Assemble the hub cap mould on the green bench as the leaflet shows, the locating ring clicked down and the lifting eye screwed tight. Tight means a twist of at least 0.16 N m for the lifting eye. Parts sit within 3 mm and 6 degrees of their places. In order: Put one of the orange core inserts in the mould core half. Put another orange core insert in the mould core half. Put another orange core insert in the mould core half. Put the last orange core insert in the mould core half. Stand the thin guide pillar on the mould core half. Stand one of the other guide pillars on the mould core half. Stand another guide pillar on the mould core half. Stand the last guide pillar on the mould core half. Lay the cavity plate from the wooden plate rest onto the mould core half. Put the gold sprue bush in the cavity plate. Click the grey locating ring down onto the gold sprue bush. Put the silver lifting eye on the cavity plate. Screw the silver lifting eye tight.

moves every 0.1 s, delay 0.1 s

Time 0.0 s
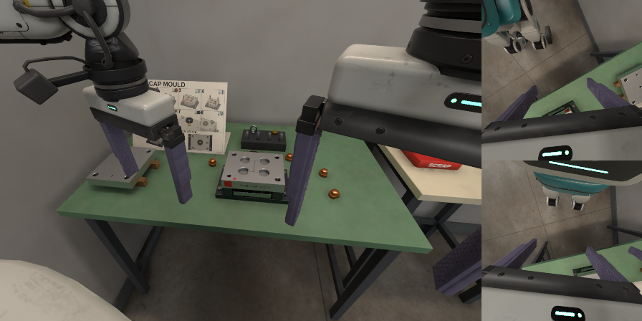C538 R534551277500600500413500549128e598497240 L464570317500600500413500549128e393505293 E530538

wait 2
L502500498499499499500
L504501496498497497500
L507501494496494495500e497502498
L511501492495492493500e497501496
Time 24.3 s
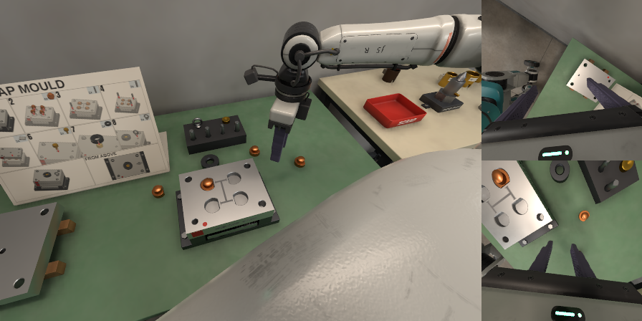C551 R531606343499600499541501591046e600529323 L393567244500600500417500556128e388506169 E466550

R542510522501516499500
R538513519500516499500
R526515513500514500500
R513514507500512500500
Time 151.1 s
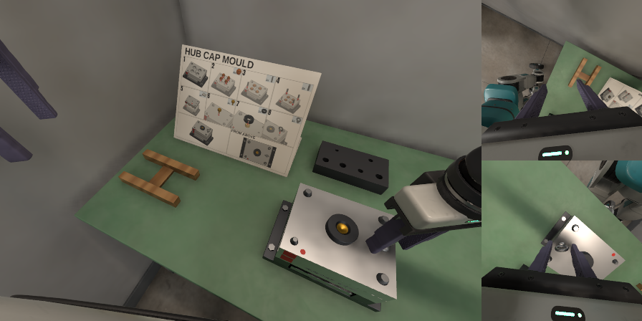C551 R570599279501600500402501482048e636527243 L429553303500600500483500599076e374510257 E507550

R500501500500492500500
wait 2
R500500500500500500460
R500500500500500500460
R500500500500500500460
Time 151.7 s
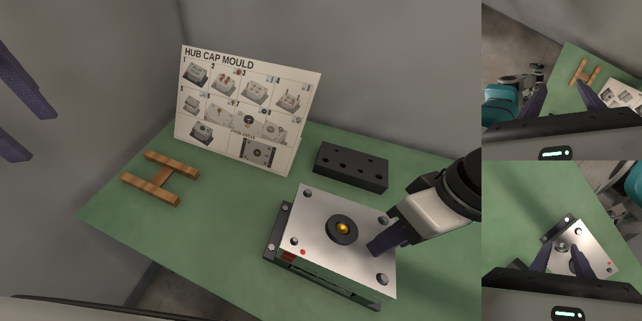C551 R570599279500600500405500470048e636527243 L429553303500600500483500599076e374510257 E507550

hold
R500500500500500500460
R500500500500500500490
R500500500500502500490
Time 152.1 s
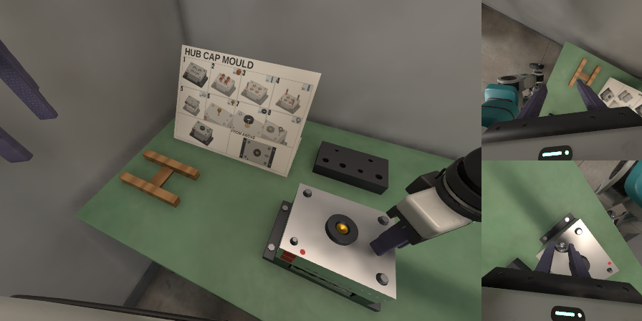C551 R570599279501600500405501470033e636527243 L429553303500600500483500599076e374510257 E507550

R500500500500518500490
R500500500500538500500
R500499500500549500500e498496501
R500499500500551500500
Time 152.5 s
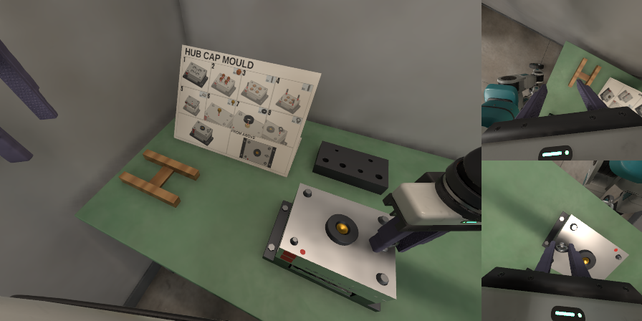C551 R570599279501600500400501508033e636527243 L429553303500600500483500599076e374510257 E507550

R500499500501551500500
R501499500501551499500
R501499500500551500500e498498501
R501499500500551500500
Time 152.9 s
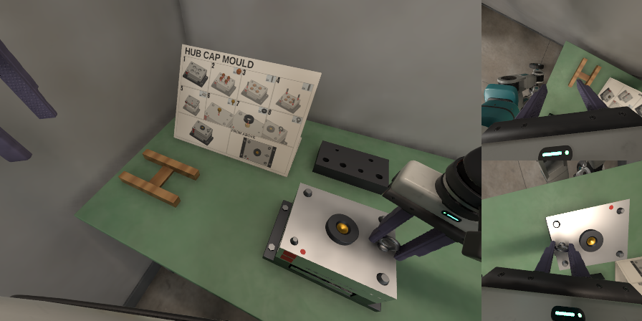C551 R570599279501600500435500576033e636526244 L429553303500600500483500599076e375510257 E507550

R501499500501551499500
R502499500501551499500e499496500
R502499500501551500500
R502499500501552500500
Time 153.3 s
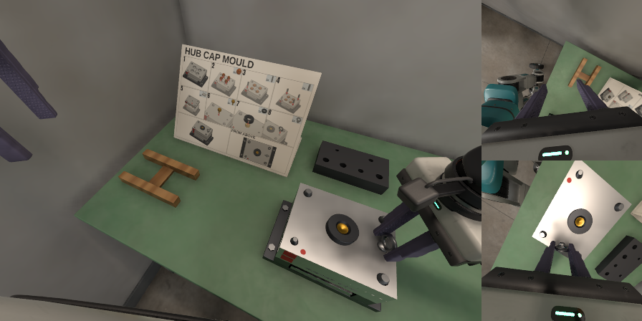C551 R570599279501600500508500600033e635525244 L429553303500600500483500599076e375510257 E507550

R502499499500552499500
R502499499500551499500
R502499499500551499500e500495499
R502499499500551499500
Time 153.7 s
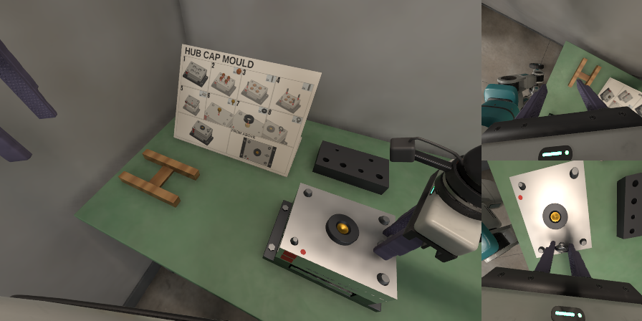C551 R570599279500600500576500565033e635525243 L429553303500600500483500599076e375510257 E507550

R502499498500551499500
R502499498500551499500
R502499498500551499500
R501499498500551499500e499496501
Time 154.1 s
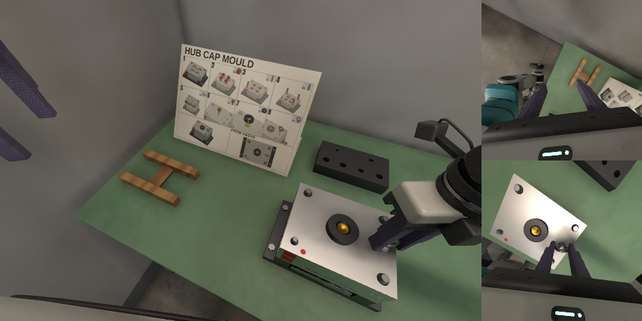C551 R570599280500600500600500492033e635524243 L429553303500600500483500599076e375510257 E507550

R501499498500551499500
R501499498500551499500
R501499498500551499500
R500499498500550499500e500496501
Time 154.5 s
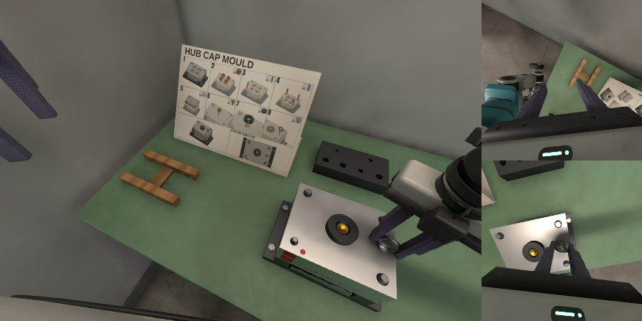C551 R570599280500600500565500424033e635524243 L429553303500600500483500599076e375510257 E507550

R500499498500534500500
R500499498499513500500
hold
hold
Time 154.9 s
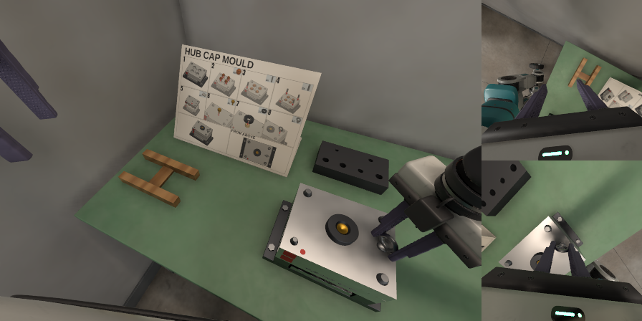C551 R570599280501600500530500405033e635523243 L429553303500600500483500599076e374510257 E507550

R500499498500500500515
hold
hold
hold
hold
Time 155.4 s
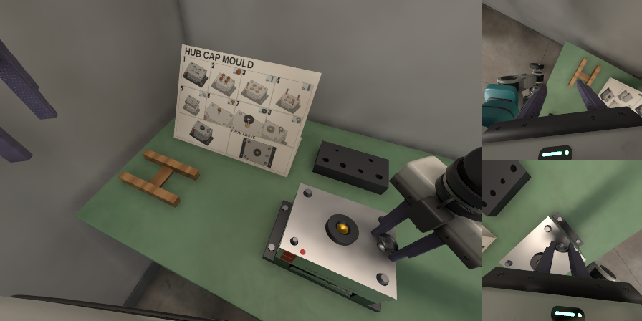C551 R570599280501600501530500404033e635524243 L429553303500600500483500599076e374510257 E507550

hold
R500500500499491500500
R500500500499470500500
R500500500500452500500
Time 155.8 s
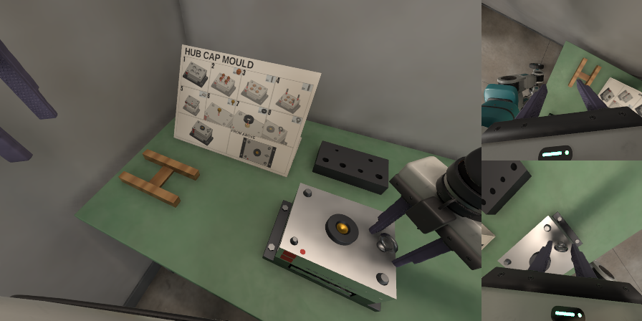C551 R570599279501600500535500406048e635524243 L429553303500600500483500599076e374510257 E507550

R500500500500446500500e499498500
R500500500500446500500
R500499501500446500500
R500500500499446500500
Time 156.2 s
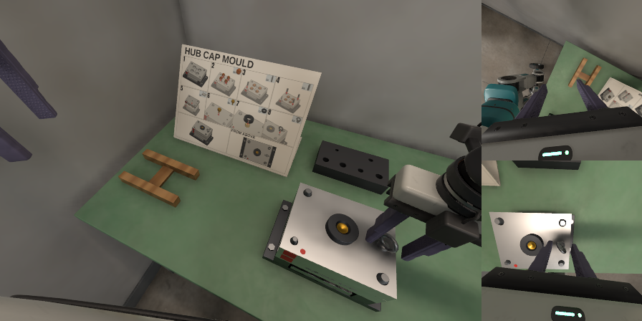C551 R570599279501600500591499457048e635523243 L429553303500600500483500599076e375510257 E507550

R500500500499446500500
R500500500500446500500e499498500
R500500500500446500500
R500500500499446500500
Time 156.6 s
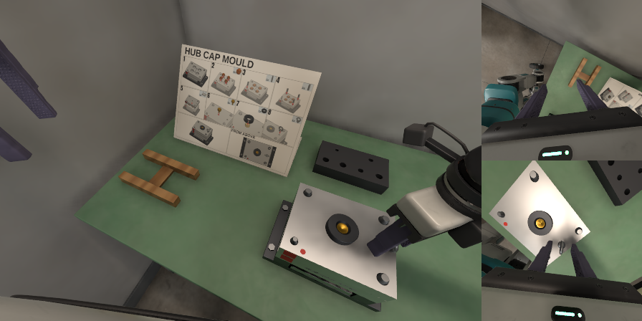C551 R570599279501600500596499528048e635524243 L429553303500600500483500599076e375510257 E507550

R500500500499446500500
R500500500499446500500
R500500500499446500500e500498500
R500500500499446501500
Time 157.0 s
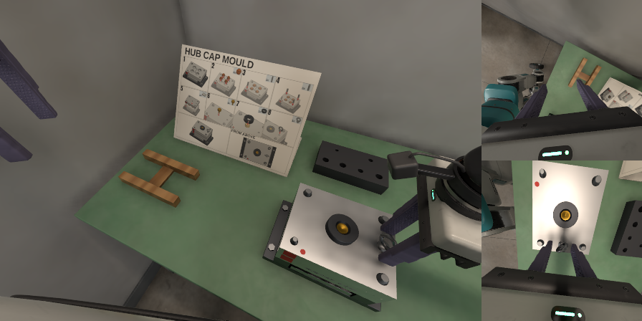C551 R570599279501600500534500594048e635525244 L429553303500600500483500599076e374510257 E507550

R500500500500446501500
R500500500500446500500
R500500500500445500500e499500501
R500500500499445500500
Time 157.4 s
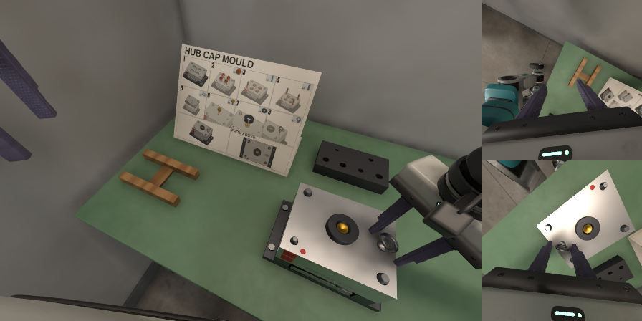C551 R570599279501600500454500589048e635526243 L429553303500600500483500599076e374510257 E507550

R500500500499446500500
R500500500500446500500e500500500
R500500500500446500500
R500500500500452500500
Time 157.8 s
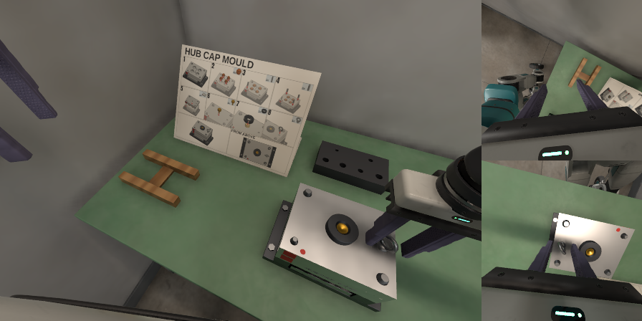C551 R570599279500600500403500525048e636526243 L429553303500600500483500599076e374510257 E507550

R500501500500466499500
R500501500500480499500
R500500500500491500500
hold
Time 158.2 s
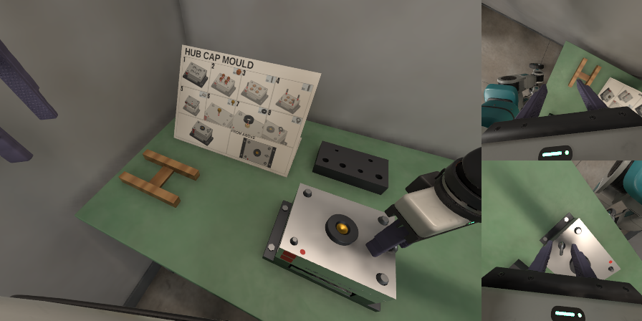C551 R570599279501600500404501471048e636527244 L429553303500600500483500599076e374510257 E507550

hold
R500500500500501500460
R500500500500500500460
R500500500500500500460
hold
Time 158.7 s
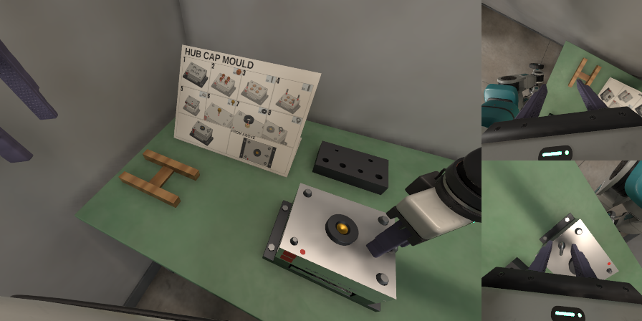C551 R570599279501600500405501469048e636527244 L429553303500600500483500599076e374510257 E507550

R500500500500500500462
hold
hold
hold
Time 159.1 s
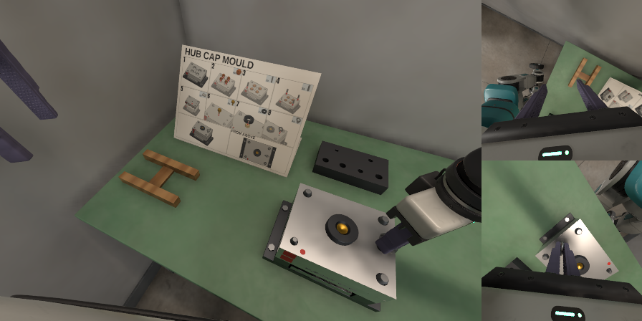C551 R570599279501600500405501470008e636527243 L429553303500600500483500599076e374510257 E507550

R500500500500502500500
R500500500500518500500e498495501
R500500500500538500500
R501500500500548500500
